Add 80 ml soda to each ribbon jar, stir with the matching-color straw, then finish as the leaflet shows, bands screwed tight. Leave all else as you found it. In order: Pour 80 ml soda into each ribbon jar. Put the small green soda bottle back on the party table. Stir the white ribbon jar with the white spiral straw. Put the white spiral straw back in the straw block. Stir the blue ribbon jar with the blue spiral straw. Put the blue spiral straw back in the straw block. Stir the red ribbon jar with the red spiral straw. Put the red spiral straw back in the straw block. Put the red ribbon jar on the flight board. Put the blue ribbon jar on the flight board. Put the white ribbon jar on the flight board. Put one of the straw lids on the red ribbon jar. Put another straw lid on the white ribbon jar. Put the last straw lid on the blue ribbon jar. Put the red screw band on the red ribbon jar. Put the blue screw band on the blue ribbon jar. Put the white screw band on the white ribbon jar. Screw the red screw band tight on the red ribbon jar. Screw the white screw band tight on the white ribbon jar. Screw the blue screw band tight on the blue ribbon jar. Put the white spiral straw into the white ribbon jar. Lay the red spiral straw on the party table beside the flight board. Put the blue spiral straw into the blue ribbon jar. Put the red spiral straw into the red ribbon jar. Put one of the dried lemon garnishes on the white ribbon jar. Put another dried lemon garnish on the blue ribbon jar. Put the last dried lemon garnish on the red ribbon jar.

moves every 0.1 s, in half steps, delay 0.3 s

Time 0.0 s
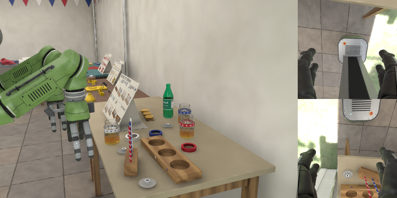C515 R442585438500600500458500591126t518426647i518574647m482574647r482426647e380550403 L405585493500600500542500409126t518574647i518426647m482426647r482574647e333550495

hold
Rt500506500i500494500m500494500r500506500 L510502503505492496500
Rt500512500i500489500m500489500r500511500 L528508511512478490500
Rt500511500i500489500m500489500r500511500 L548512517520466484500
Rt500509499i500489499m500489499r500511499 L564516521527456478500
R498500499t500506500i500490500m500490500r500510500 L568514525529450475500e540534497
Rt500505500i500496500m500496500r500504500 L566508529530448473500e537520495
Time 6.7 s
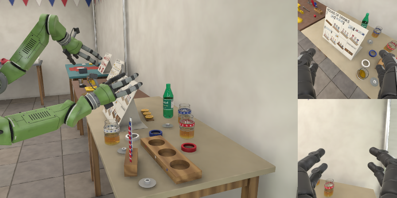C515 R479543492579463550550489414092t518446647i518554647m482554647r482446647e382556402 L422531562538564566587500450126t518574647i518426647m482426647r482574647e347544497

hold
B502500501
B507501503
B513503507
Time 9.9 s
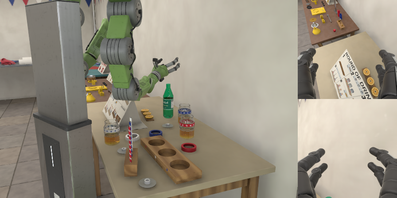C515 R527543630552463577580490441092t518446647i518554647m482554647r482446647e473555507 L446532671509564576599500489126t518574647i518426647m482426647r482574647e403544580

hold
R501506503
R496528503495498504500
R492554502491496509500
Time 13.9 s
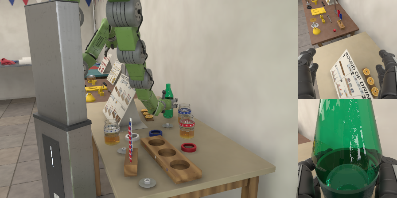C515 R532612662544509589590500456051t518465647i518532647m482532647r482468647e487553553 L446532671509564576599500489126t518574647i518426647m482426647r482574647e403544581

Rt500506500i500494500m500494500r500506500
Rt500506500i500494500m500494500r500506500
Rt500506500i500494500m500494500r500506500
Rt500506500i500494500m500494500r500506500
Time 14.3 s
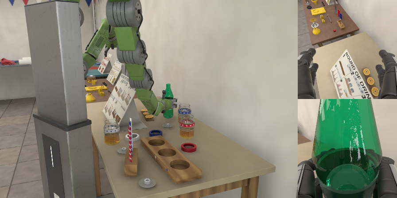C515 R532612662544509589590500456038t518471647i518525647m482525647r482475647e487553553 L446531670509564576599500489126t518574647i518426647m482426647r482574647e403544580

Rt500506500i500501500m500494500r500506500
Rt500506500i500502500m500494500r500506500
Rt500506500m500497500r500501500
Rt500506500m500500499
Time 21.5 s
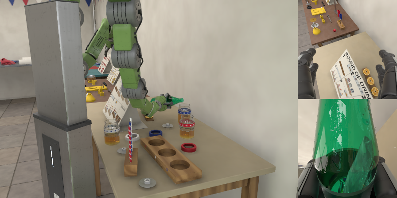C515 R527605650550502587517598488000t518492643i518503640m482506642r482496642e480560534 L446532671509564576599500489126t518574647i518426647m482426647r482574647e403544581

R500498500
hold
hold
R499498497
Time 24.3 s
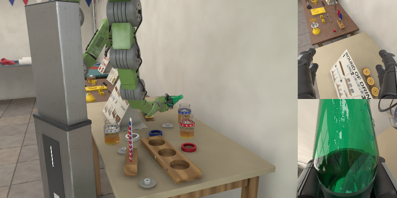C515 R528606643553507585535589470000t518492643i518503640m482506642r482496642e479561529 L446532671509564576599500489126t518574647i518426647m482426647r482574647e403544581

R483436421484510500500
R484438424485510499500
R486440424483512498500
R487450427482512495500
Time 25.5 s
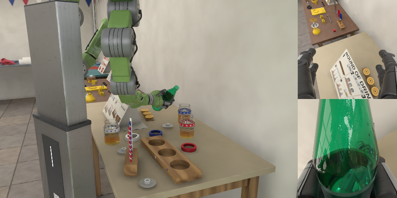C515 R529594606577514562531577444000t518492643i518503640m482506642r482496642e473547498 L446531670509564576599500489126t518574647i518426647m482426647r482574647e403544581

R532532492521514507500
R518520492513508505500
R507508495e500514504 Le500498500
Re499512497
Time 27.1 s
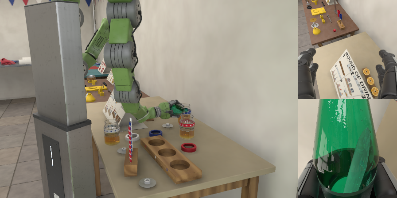C515 R541605604587502550508598482000t518492643i518503640m482506642r482496642e474559512 L446531670509564576599500489126t518574647i518426647m482426647r482574647e403544580

hold
hold
hold
hold
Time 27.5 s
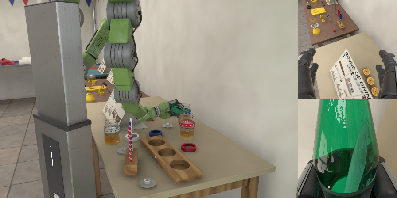C515 R541605605587502550507598483000t518492643i518503640m482506642r482496642e474559512 L446532671509564576599500489126t518574647i518426647m482426647r482574647e403544581

hold
R499490497509500505500
R498484499516500508500
R500478500520500509500
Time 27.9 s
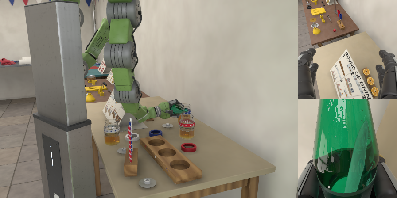C515 R541605605587502550508598483000t518492643i518503640m482506642r482496642e474559512 L446531670509564576599500489126t518574647i518426647m482426647r482574647e403544581

R499474497520500509500
R500478496518500509500
R499482497514500508500
R499488497
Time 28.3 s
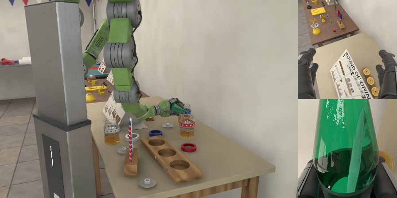C515 R541602605587500550502600495000t518492643i518503640m482506642r482496642e474559511 L446531671509564576599500489126t518574647i518426647m482426647r482574647e403544581

hold
hold
R498498499502500501500
hold
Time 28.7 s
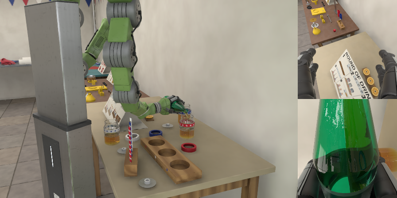C515 R541599604587500550498600503000t518492643i518503640m482506642r482496642e473559509 L446531670509564576599500489126t518574647i518426647m482426647r482574647e403544581

hold
hold
hold
R499496497
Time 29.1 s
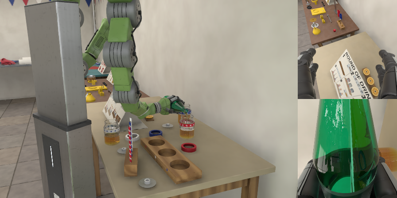C515 R541599604587500550498600504000t518492643i518503640m482506642r482496642e473559509 L446531670509564576599500489126t518574647i518426647m482426647r482574647e403544581

hold
hold
R498498499502500501500
hold
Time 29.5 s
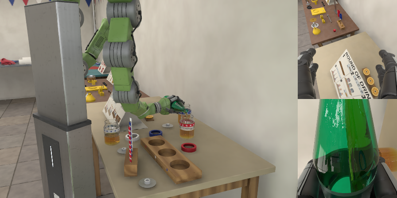C515 R541598604587500550498600504000t518492643i518503640m482506642r482496642e473559508 L446531670509564576599500489126t518574647i518426647m482426647r482574647e403544581

hold
hold
R499496497
hold
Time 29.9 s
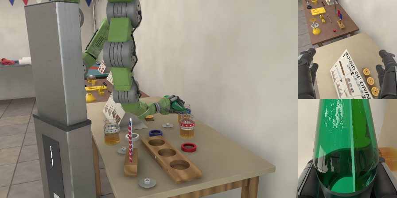C515 R541598604587500550498600505000t518492643i518503640m482506642r482496642e473559508 L446531670509564576599500489126t518574647i518426647m482426647r482574647e403544581

hold
R498498499502500501500
hold
hold
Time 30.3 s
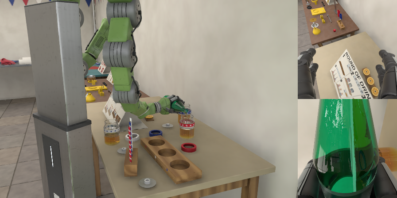C515 R541598604587500550498600505000t518492643i518503640m482506642r482496642e473559508 L446531670509564576599500489126t518574647i518426647m482426647r482574647e403544581

hold
R500508500491500495500
R500518500481500492500
R498526499476500490500
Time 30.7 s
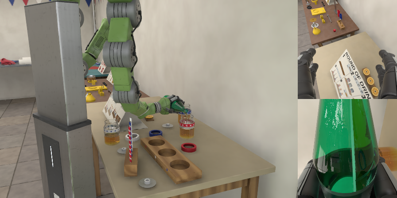C515 R541598604587499550498600505000t518492643i518503640m482506642r482496642e473559508 L446531670509564576599500489126t518574647i518426647m482426647r482574647e403544581

R498526499474500489500
R498516499483500493500
hold
hold
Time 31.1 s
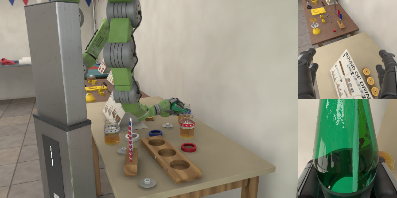C515 R541603605587501550504600491000t518492643i518503640m482506642r482496642e474559510 L446531670509564576599500489126t518574647i518426647m482426647r482574647e403544581

hold
hold
hold
hold
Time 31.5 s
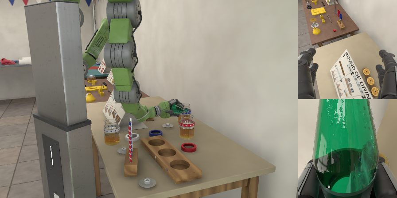C515 R541604605587502550506599486000t518492643i518503640m482506642r482496642e474559511 L446531671509564576599500489126t518574647i518426647m482426647r482574647e403544581

hold
hold
hold
hold
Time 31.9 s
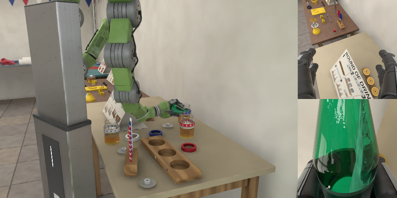C515 R541604605587502550506599486000t518492643i518503640m482506642r482496642e474559511 L446531670509564576599500489126t518574647i518426647m482426647r482574647e403544581

hold
hold
hold
hold
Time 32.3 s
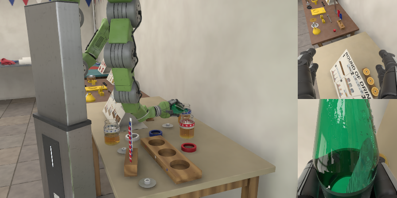C515 R541604605587502550506599486000t518492643i518503640m482506642r482496642e474559511 L446531670509564576599500489126t518574647i518426647m482426647r482574647e403544581

hold
hold
hold
hold
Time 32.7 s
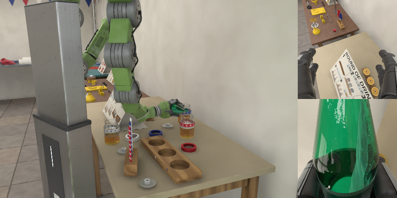C515 R541604605587502550506599486000t518492643i518503640m482506642r482496642e474559511 L446531670509564576599500489126t518574647i518426647m482426647r482574647e403544581

hold
hold
hold
hold
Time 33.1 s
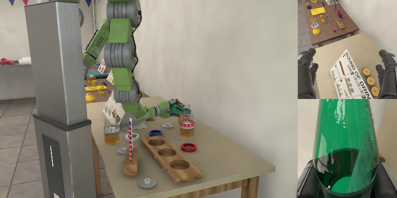C515 R541604605587502550506599486000t518492643i518503640m482506642r482496642e474559511 L446531670509564576599500489126t518574647i518426647m482426647r482574647e403544581

hold
hold
hold
hold
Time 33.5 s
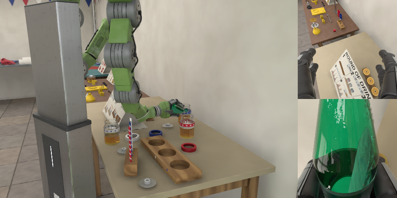C515 R541604605587502550506599486000t518492643i518503640m482506642r482496642e474559511 L446531670509564576599500489126t518574647i518426647m482426647r482574647e403544581

hold
hold
hold
hold
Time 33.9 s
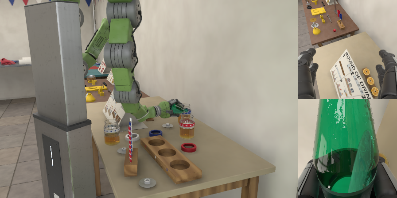C515 R541604605587502550506599486000t518492643i518503640m482506642r482496642e474559511 L446531670509564576599500489126t518574647i518426647m482426647r482574647e403544581

hold
R500508496486500492500
R498516490473500488500
R484514480464502492500
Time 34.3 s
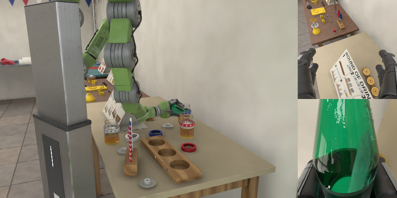C515 R541604605587502550506599486000t518492643i518503640m482506642r482496642e474559511 L446531670509564576599500489126t518574647i518426647m482426647r482574647e403544581

R465508468462502500500
R441494457467502512500
R424484448474504520500
R416480446476506524500
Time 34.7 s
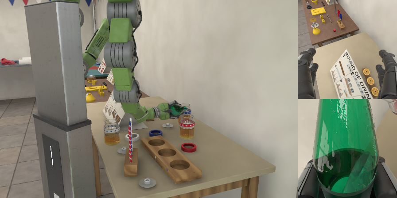C515 R539607602587507548512593465000t518492643i518503640m482506642r482496642e474559510 L446532671509564576599500489126t518574647i518426647m482426647r482574647e403544581

R416480446475506525500
R417480447475506525500
R417480447475508525500
R417480447475508525500e529476493
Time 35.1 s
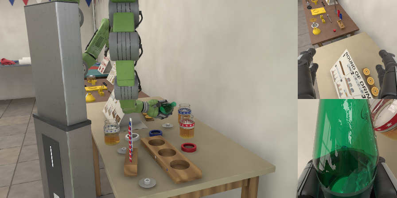C515 R523605591586529542498584446000t518492643i518503640m482506642r482496642e475552498 L446531670509564576599500489126t518574647i518426647m482426647r482574647e403544581

R417480447475508525500e527492496 Le498496499
R418482449475508525500
R420482450476508524500
R425480458481506519500
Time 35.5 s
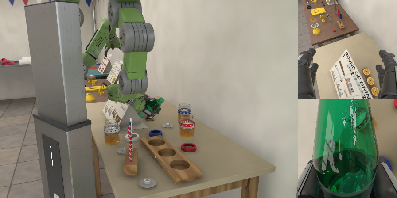C515 R504601579580552531481571432000t518492643i518503640m482506642r482496642e482545492 L446531670509564576599500489126t518574647i518426647m482426647r482574647e403543580

R430482465486504513500
R437482473489502508500
R445480480494500503500
R451480490499498497500
